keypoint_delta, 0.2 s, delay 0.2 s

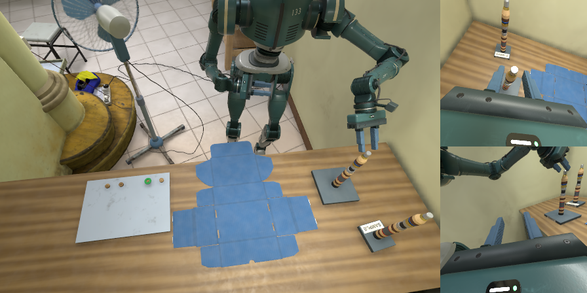R 222 724 768, 99 0 -17, -17 -1 -99, 42. L 520 669 433, 16 64 -75, -98 -1 -22, 39. Base. Camera 967, 1 84 54, 100 -1 0

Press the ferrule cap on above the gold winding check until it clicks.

R500500500 L511466581490500498508500502 B500500500
